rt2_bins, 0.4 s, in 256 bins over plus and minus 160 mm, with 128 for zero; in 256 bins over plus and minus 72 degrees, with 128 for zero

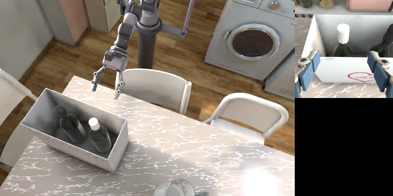R 618 55 352, 85 -1 -52, -1 -100 0, 79. Camera 949 315 1081, -45 -13 -88, -36 93 5

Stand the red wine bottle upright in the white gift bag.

1 128 128 128 128 128 128 65
